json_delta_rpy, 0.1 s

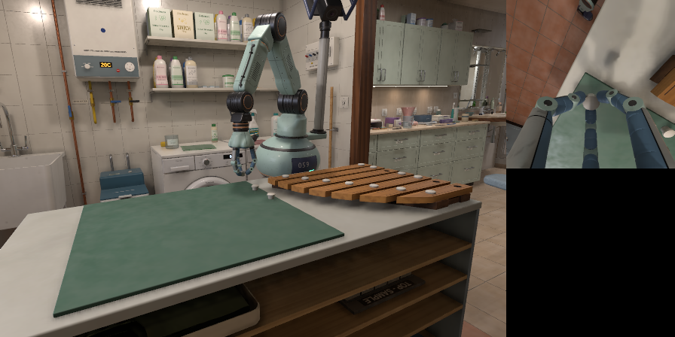R 229 -389 55, 0 -1 -100, 100 1 0, 20, tips 0 -17 147, 16 10 147, -16 10 146. Base. Camera 1191 -820 294, -88 43 -21, 45 89 -3

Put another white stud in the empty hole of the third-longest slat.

{"arm": {"position": {"x": 7.6, "y": 14.8, "z": 9.6}, "grip": 0.04}}
